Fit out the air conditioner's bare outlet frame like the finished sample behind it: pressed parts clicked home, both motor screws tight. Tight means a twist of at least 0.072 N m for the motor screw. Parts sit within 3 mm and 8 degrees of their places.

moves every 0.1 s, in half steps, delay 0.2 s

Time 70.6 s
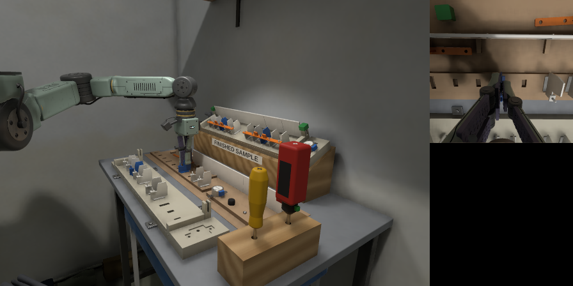C516 R474577460500600500556500417002e384518467

hold
hold
hold
R500488500
R499472498
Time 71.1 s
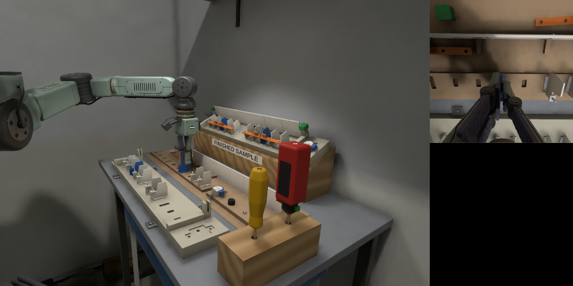C516 R474577460500600500556500417001e384518467

R499448489
R497430474
R496426447
R494440423e505456488
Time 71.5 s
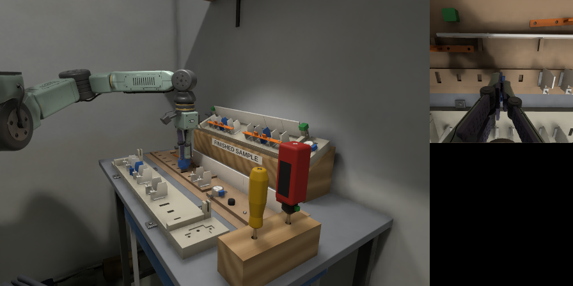C516 R474568458500600500556500417001e384513466

R491458406
R491472397
R492486395
R492496392498502501500
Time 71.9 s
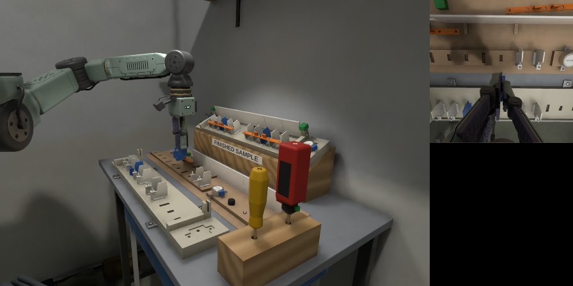C516 R472558437500600501556500417001e385505464

R491504390
R490510391
R491520393
R492532399e555510497
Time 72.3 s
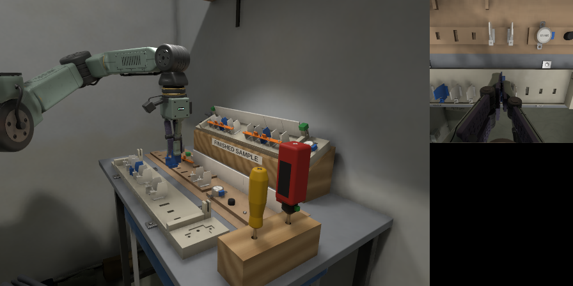C516 R471558418500600501555501417001e392502462

R494548419e557536503
R496558443e544540505
R498552467e527530503
R499536487
